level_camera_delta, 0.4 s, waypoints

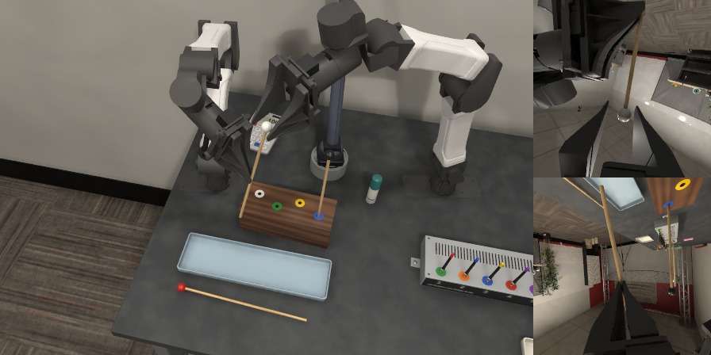R -34 717 557, 69 37 -62, 63 13 77, 5. L -1 573 555, -80 22 -56, 59 10 -80, 42. Camera 979, 0 79 61, 100 0 0

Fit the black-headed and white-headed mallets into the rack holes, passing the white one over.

R500500500500500500495 L496500498499500500500
